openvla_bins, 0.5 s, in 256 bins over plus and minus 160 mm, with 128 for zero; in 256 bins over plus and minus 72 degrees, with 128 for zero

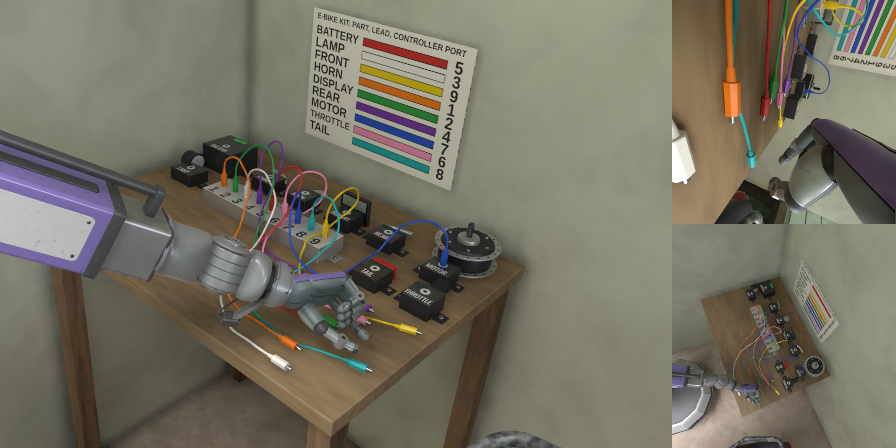R 31 171 966, 68 72 -14, 53 -35 77, 6, tips 15 30 122, 16 65 123, 6 36 87, -8 32 78, -18 32 70. Base. Camera 663, 9 -87 -48

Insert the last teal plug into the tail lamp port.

126 153 141 128 128 128 16 128 128 128 128 128 128 128 128 128 128 128 128 128 128 128 128 128 128
